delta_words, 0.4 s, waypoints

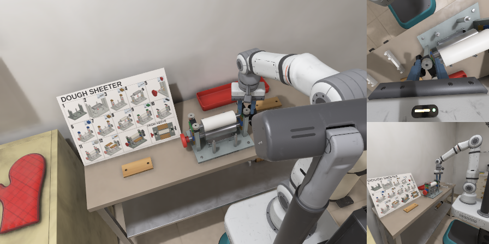R 153 773 709, 0 100 0, -100 0 10, 33. Base. Camera 1697, -8 75 65, 99 10 0

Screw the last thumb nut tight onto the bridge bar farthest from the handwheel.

R right 0 tipaway 0 close 33
